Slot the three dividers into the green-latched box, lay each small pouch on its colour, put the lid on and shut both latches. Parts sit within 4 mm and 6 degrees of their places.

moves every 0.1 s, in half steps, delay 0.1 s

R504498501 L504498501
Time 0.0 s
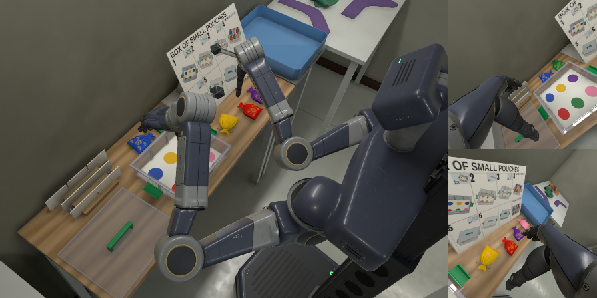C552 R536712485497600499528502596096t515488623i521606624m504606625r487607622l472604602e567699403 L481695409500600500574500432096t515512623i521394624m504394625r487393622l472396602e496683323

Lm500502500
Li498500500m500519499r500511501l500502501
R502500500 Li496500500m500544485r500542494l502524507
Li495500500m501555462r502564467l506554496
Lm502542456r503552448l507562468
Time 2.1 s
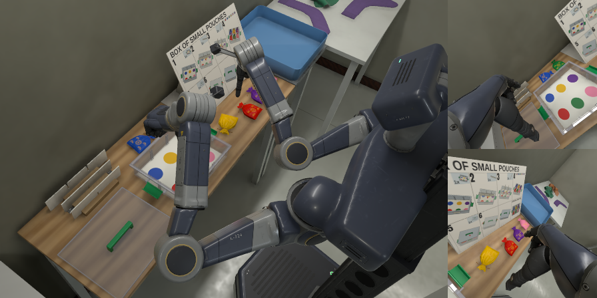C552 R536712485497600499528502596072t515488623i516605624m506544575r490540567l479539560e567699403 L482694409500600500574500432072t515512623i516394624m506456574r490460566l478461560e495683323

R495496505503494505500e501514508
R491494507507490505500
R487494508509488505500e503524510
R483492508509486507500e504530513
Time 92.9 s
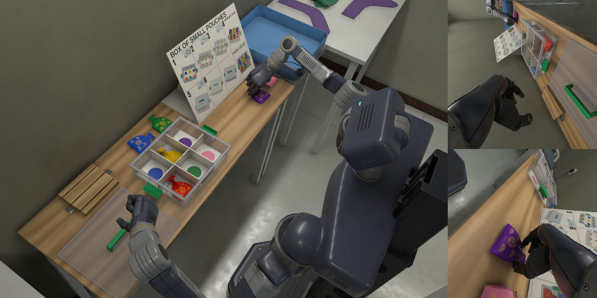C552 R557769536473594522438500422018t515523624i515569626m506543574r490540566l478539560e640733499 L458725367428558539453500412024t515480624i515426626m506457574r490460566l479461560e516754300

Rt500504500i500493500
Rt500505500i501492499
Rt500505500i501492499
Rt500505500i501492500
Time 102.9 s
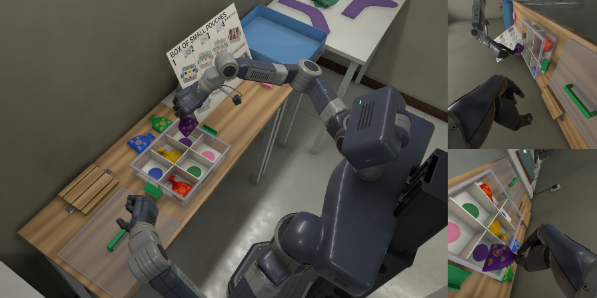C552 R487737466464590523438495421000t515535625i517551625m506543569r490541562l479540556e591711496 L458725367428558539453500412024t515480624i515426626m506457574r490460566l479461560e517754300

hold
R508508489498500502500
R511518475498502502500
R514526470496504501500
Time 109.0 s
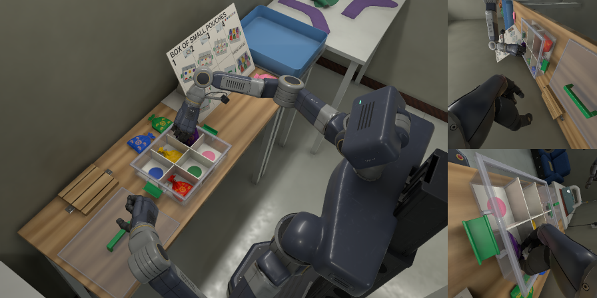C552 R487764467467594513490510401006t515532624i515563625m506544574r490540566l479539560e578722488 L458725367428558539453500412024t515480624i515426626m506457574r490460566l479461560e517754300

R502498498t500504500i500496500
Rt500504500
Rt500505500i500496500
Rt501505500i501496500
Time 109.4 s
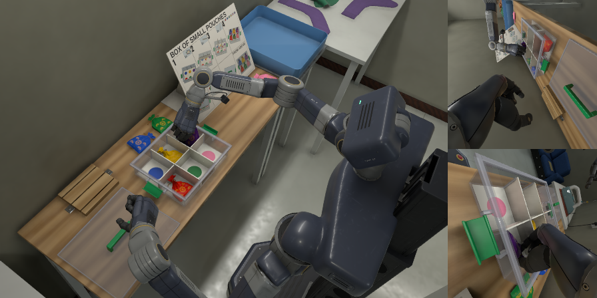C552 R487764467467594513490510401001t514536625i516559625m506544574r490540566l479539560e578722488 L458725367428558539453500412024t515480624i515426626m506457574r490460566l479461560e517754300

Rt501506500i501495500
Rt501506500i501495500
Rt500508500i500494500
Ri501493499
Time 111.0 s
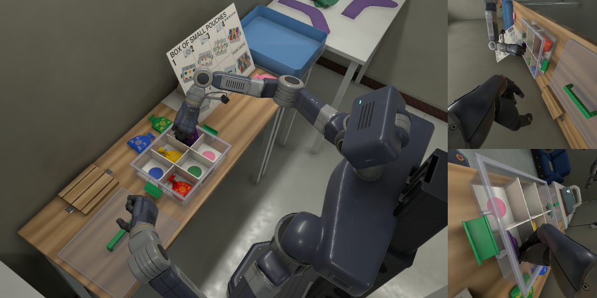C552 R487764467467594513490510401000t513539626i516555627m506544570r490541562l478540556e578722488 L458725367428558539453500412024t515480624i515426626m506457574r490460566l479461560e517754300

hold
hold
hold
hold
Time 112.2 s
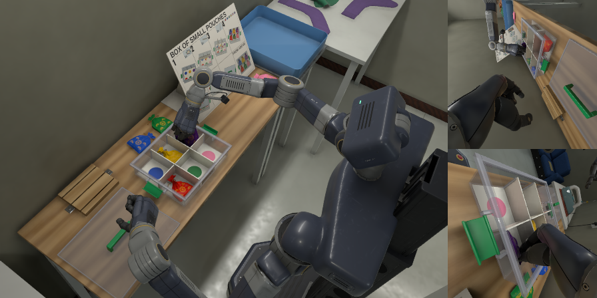C552 R487764467467594513490510401000t512540626i516555627m506544570r490541561l478540556e578722488 L458725367428558539453500412024t515480624i515426626m506457574r490460566l479461560e517754300

hold
hold
hold
hold
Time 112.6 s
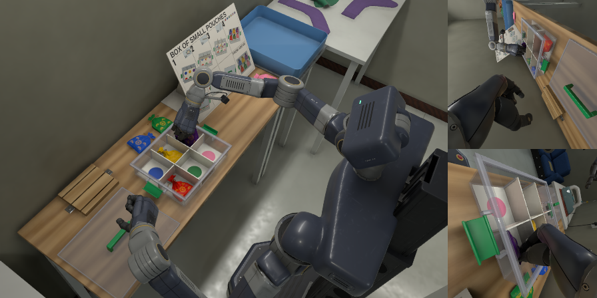C552 R487764467467594513490510401000t512540626i516555627m506544570r490541561l478540556e578722488 L458725367428558539453500412024t515480624i515426626m506457574r490460566l479461560e517754300

hold
hold
hold
hold
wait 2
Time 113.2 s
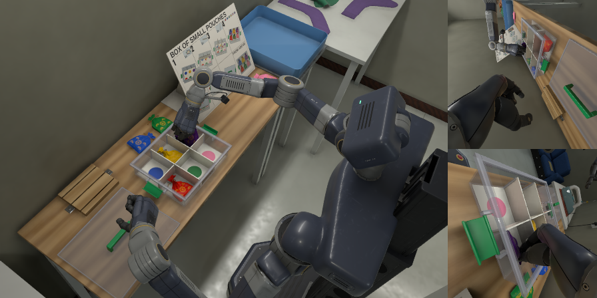C552 R487764467467594513490510401000t512540626i516555627m506544570r490541561l478540556e578722488 L458725367428558539453500412024t515480624i515426626m506457574r490460566l479461560e517754300

hold
hold
hold
hold
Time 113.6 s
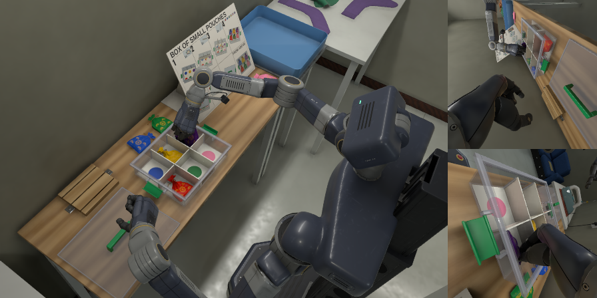C552 R487764467467594513490510401000t512540626i516555627m506544570r490541561l478540556e578722488 L458725367428558539453500412024t515480624i515426626m506457574r490460566l479461560e517754300

hold
hold
hold
hold
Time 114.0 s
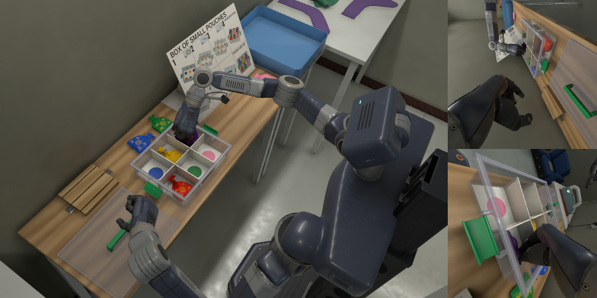C552 R487764467467594513490510401000t511540626i516554626m506544570r490541561l478540556e578722488 L458725367428558539453500412024t515480624i515426626m506457574r490460566l479461560e517754300

hold
hold
hold
hold
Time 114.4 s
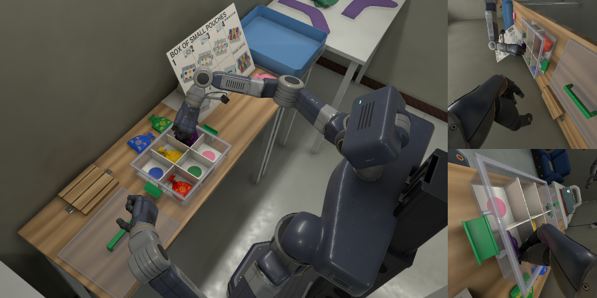C552 R487764467467594513490510401000t511541626i516555626m506544570r490541561l478540556e578722488 L458725367428558539453500412024t515480624i515426626m506457574r490460566l479461560e517754300

R500488500
R500478500
R500472500498500500500
R500470500496502499500e492482497
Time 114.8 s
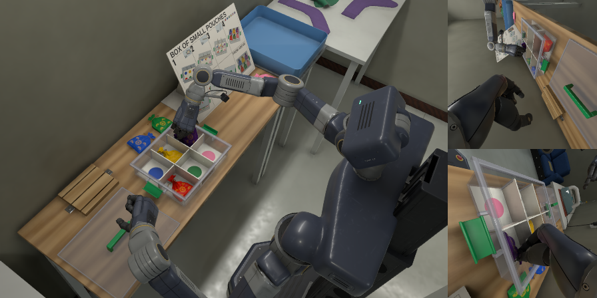C552 R487761467467594513490510401000t512541626i516554626m506544570r490541561l478540556e578721488 L458725367428558539453500412024t515480624i515426626m506457574r490460566l479461560e517754300

R502464500496504501500e498480502
R504456499496504501500e502482502
R504448499494506501500e502478502
R504444501494508501500
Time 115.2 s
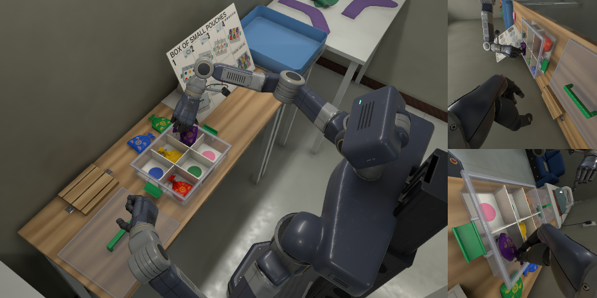C552 R486753467467594510488507401000t511540626i516554626m506544570r490541561l478540556e578717488 L458725367428558539453500412024t515480624i515426626m506457574r490460566l479461560e517754300

R506444499494508501500
R506446499494508501500
R504454499494506501500
R504464499496504501500
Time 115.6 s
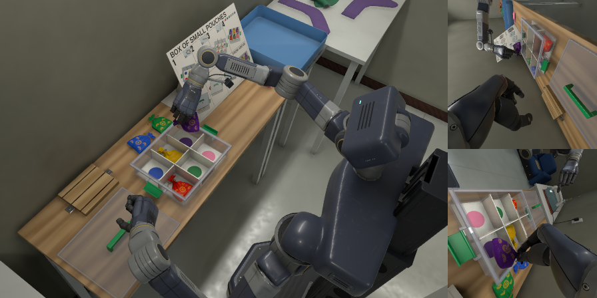C552 R487741467467594508482502402000t511540626i516554626m506544570r490541561l478540556e579712489 L458725367428558539453500412024t515480624i515426626m506457574r490460566l479461560e517754300

R504480499
R504494501498502500500
hold
hold
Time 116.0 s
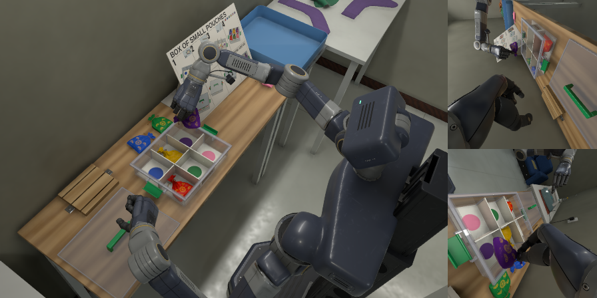C552 R487738466467594507480500402000t511540626i516554626m506544570r490541561l478540556e579711489 L458725367428558539453500412024t515480624i515426626m506457574r490460566l479461560e517754300

hold
hold
hold
hold
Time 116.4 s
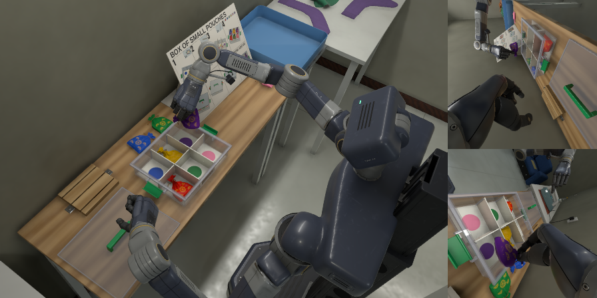C552 R487738467467594507480500402000t511541626i516554626m506544570r490541561l478540556e579711489 L458725367428558539453500412024t515480624i515426626m506457574r490460566l479461560e517754300

hold
hold
hold
hold
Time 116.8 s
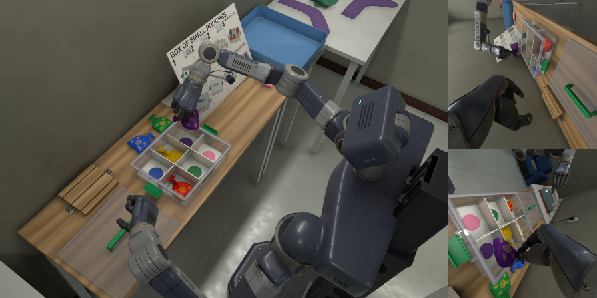C552 R487738467467594507480500402000t510541626i516554626m506544570r490541561l478540556e579711489 L458725367428558539453500412024t515480624i515426626m506457574r490460566l479461560e517754300

hold
R502500500498512500500
R502504500496526501500
R502506500494532501500e528510518
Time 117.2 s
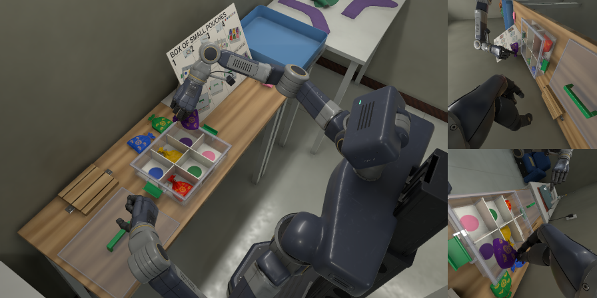C552 R487738466468594508474499404000t510541626i516554626m506544570r490541561l478540556e580711489 L458725367428558539453500412024t515480624i515426626m506457574r490460566l479461560e517754300

R502506500492534501500
R502506500492534501500
R502508500492534501500e524502515
R502508500492536501500
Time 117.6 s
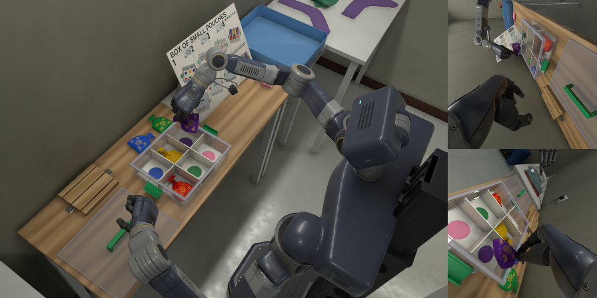C552 R487740467470595511450494414000t510541626i516554626m506544570r490541561l478540556e585713493 L458725367428558539453500412024t515480624i515426626m506457574r490460566l479461560e517754300

R502506500492536501500
R502504500492534501500
R502510500492534501500
R502518500494526501500
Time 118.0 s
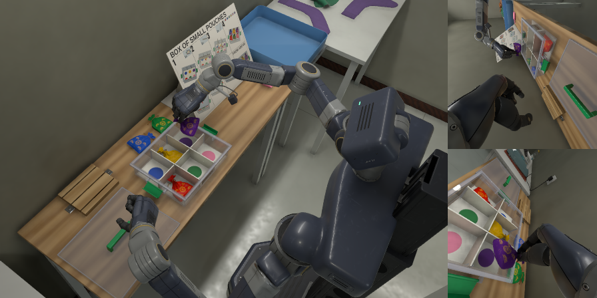C552 R487742467473595513429489430000t510541626i516554626m506544570r490541561l478540556e591713496 L458725367428558539453500412024t515480624i515426626m506457574r490460566l479461560e517754300

R502528500496516499500
R502534500498508500500
R502538498e502514500
R502536498
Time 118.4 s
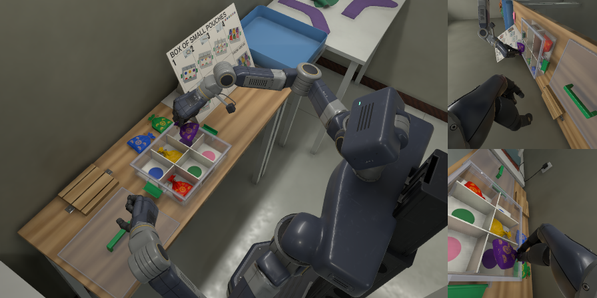C552 R487749467474596513422487439000t510541626i516554626m506544570r490541561l478540556e593715497 L458725367428558539453500412024t515480624i515426626m506457574r490460566l479461560e517754300

R502534498
R504532499
R502526498
R503524496
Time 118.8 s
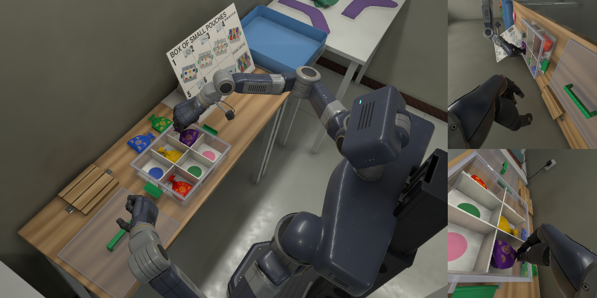C552 R487756467474596513422487439000t510541626i516554626m506544570r490541561l478540556e594718497 L458725367428558539453500412024t515480624i515426626m506457574r490460566l479461560e517754300

R503524494
R503522496
R502518500
R504516503e500502500
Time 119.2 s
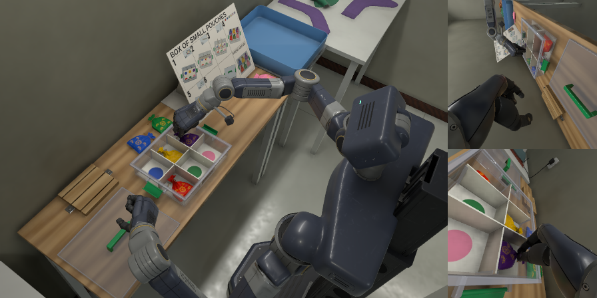C552 R487761466474596513422487439000t510541626i516554626m506544570r490541561l478540556e594722497 L458725367428558539453500412024t515480624i515426626m506457574r490460566l479461560e517754300

R506512503e500502500
R504506501t505505499i501497499m500500501r500500501l501500501
Rt504495500i499504500m500500502r500500502l501499502
Rt504490499i499509499m500499504r500499503l501499503
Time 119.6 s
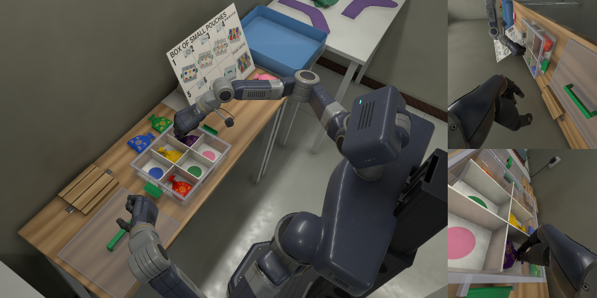C552 R487764466474596513422487439000t511541626i517554626m506544570r490541562l479540556e594723497 L458725367428558539453500412024t515480624i515426626m506457574r490460566l479461560e517754300

Rt503488498i498512499m500500504r500500502
Rt502491498r500500502l500500502
Rt500496499i499504499
hold
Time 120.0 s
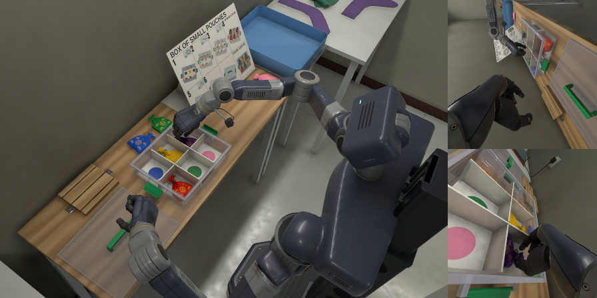C552 R487764466474596513422487439009t515529624i515564625m506544574r491540565l479539559e594723497 L458725367428558539453500412024t515480624i515426626m506457574r490460566l479461560e517754300

hold
hold
R504484501t500497500i500503500
R502466500
R502450500
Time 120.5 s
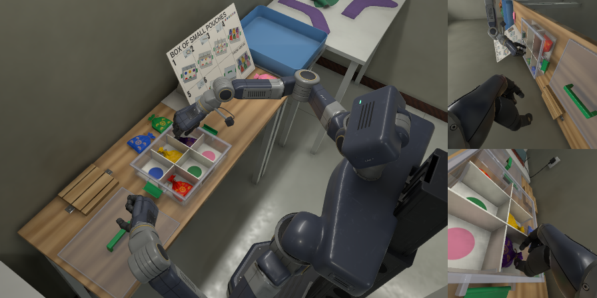C552 R487762466474596513422487439011t515528624i515565625m506544574r490540565l479539560e594722497 L458725367428558539453500412024t515480624i515426626m506457574r490460566l479461560e517754300

R504438501e494466501
R511426510502500500500e501458504
R521424521504498501500t501495500i500506500e513460508
R542452546506494501500t501488500i500513500e536480515
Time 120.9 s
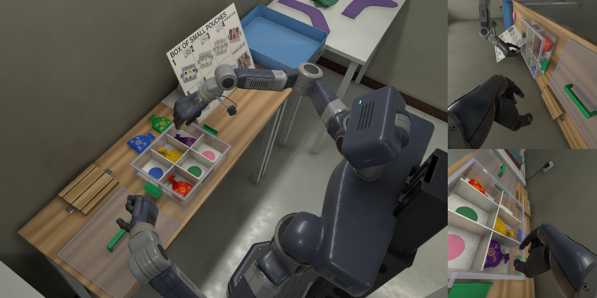C552 R489748468474596514422488439014t515526624i515567625m506544574r490540565l479539560e594715497 L458725367428558539453500412024t515480624i515426626m506457574r490460566l479461560e517754300

R561486569510490501500t500489500
R571504583512488502500
R573508583512488502500e569522515
R572510581512490504500e567520511
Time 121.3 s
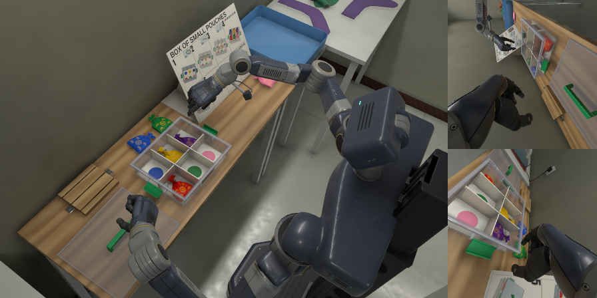C552 R501744483471594519427492432031t515515624i515579625m506544574r490540565l479539560e606715501 L458725367428558539453500412024t515480624i515426626m506457574r490460566l479461560e517754300

R570510578512488504500e566520507
R570512580512488502500e562522503
R569512582512490502500e557520500
R570512580512488504500e553520497
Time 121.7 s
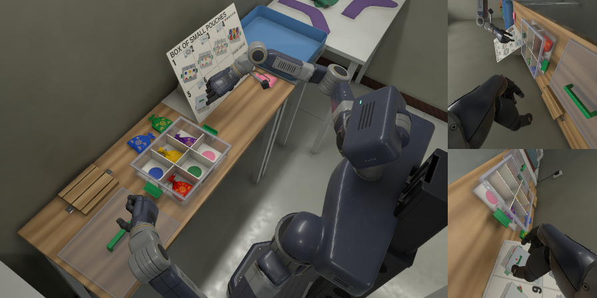C552 R517747501467591525433496426032t515515624i515579625m506544574r490540565l479539560e621719503 L458725367428558539453500412024t515480624i515426626m506457574r490460566l479461560e517754300

R572514579512488504500e551520495
R572514581512488504500e543518494
R570514580512488504500e537516493
R570516580512488504500e533512492
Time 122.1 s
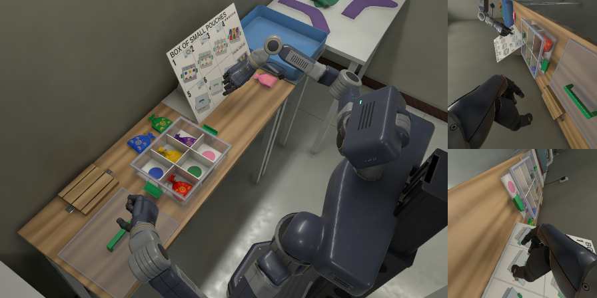C552 R532750518462587530440501420032t515515624i515579625m506544574r490540565l479539560e632724502 L458725367428558539453500412024t515480624i515426626m506457574r490460566l479461560e517754300

R570516580511488506500e529512492
R570516580511488506500e523508493
R570518578511488506500e515506496
R570518578511488506500e508504497
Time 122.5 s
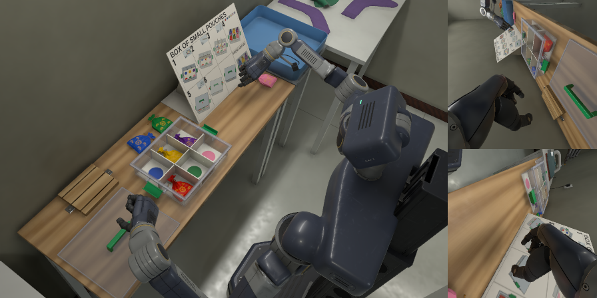C552 R547754536455583533448505415032t515515624i515579625m506544574r490540565l479539560e639726500 L458725367428558539453500412024t515480624i515426626m506457574r490460566l479461560e517754300

R570520578513488506500
R564522575511488506500
R559524567510488503500
R544522550508490503500
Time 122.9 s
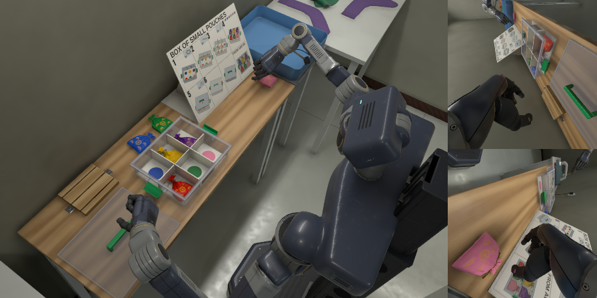C552 R561758553448578535455510411032t515515624i515579625m506544574r490540565l479539560e640727500 L458725367428558539453500412024t515480624i515426626m506457574r490460566l479461560e517754300

R528518532506494503500e488490502
R514508514504498501500
hold
hold
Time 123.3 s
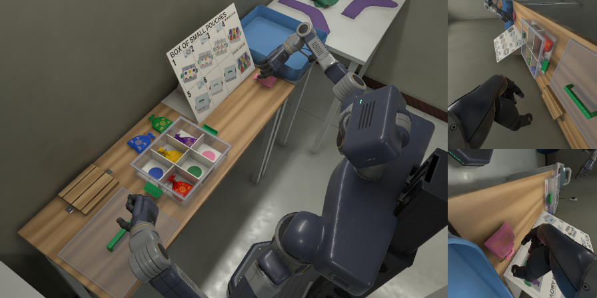C552 R567761559445576535459512410032t515515624i515579625m506544574r490540565l479539560e637726501 L458725368428558538453500412024t515480624i515426626m506457574r490460566l479461560e517754300

R500500498
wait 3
R498498498
hold
hold
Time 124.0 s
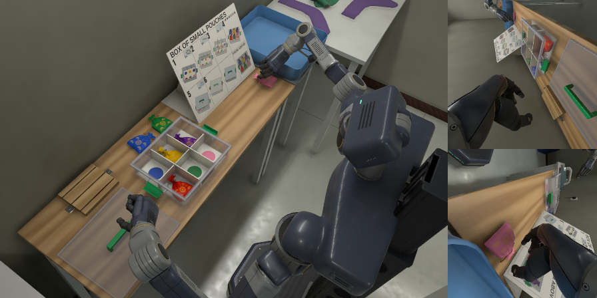C552 R566762559446576535459512410032t515515624i515579625m506544574r490540565l479539560e637726501 L458725367428558539453500412024t515480624i515426626m506457574r490460566l479461560e517754300

hold
R502510498500502500500
R504522499500504500500
R504526499
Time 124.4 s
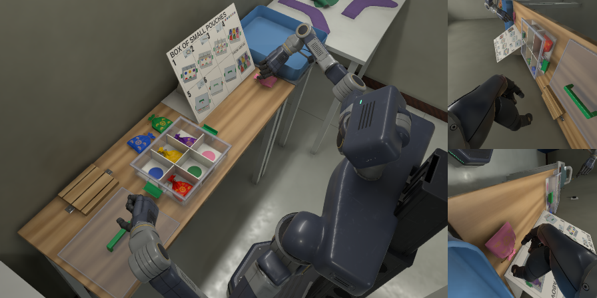C552 R566763559446576536458512410032t515515624i515579625m506544574r490540565l479539560e637726500 L458725367428558539453500412024t515480624i515426626m506457574r490460566l479461560e517754300

R502524498500502500500
R500522498
R500518498
R502510498
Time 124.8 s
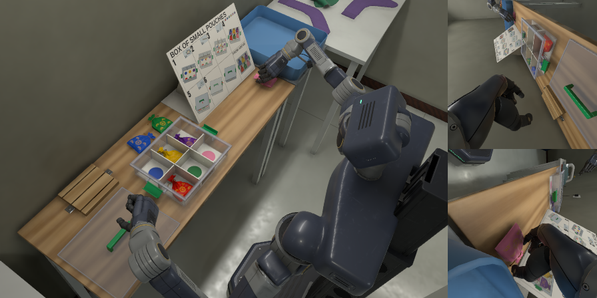C552 R567769559447576536457512411032t515515624i515579625m506544574r490540565l479539560e638730500 L458725367428558538453500412024t515480624i515426626m506457574r490460566l479461560e517754300

R502504498
Ri500500501
Rt500505501i500496501
Ri500495501
Rt500505500i501494500
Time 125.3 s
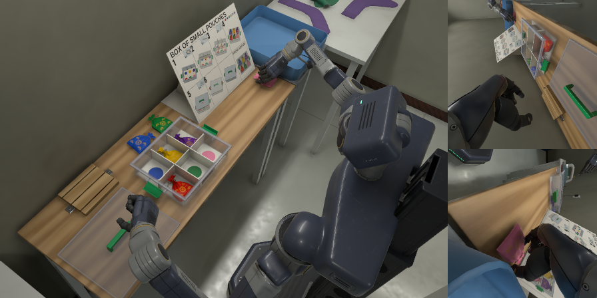C552 R567769559446576536457512411029t515517624i514578626m506544574r490540565l479539560e638730499 L458725367428558539453500412024t515480624i515426626m506457574r490460566l479461560e517754300

Rt500505500i501493500
Rt500505500i501493500
Rt500504500i501493500
Rt500504500i501492500
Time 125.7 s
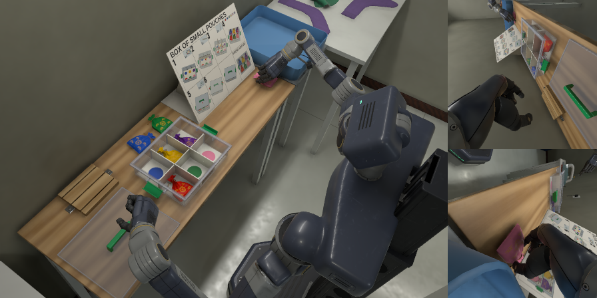C552 R566769559446576536457512411022t515522625i514574626m506544574r490540565l479539560e638730499 L458725367428558539453500412024t515480624i515426626m506457574r490460566l479461560e517754300

Rt500505500i501492500
Rt500505500i501492500
Rt500505499i501491499
Rt500506499i501490499
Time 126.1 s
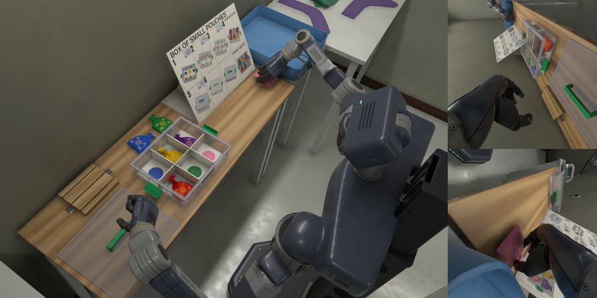C552 R566769559446576536457512411015t515526625i514569626m506544574r490540565l479539560e638730499 L458725367428558539453500412024t515480624i515426626m506457574r490460566l479461560e517754300

Ri501491499
Ri501492499
Rt501504500i501492499
hold
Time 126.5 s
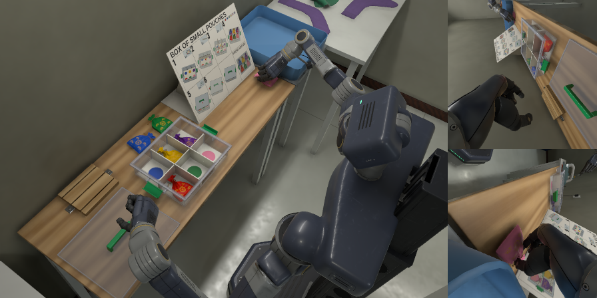C552 R566769559446576536457512411007t514530624i515561626m506544574r490540565l479539560e638730499 L458725367428558539453500412024t515480624i515426626m506457574r490460566l479461560e517754300

Rt501504500i501494500
Rt501505500i501494500
Rt501506500i501493500
Rt500506499i501492498
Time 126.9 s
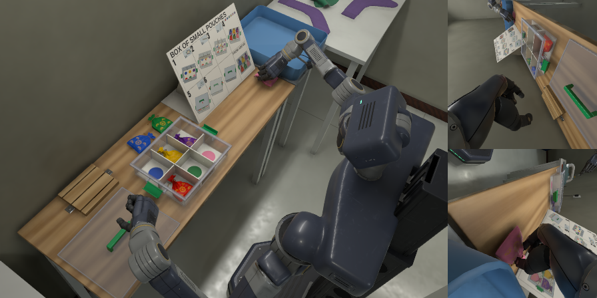C552 R567769559446576537457512411003t515532625i516557627m506544574r490540565l479539560e638730499 L458725367428558539453500412024t515480624i515426626m506457574r490460566l479461560e517754300

Rt500507499i501491497
Rt501504499i501496499
Rt502509498i501494498m500500499r500500499l500500499
Rm500500497r500500498l500500498
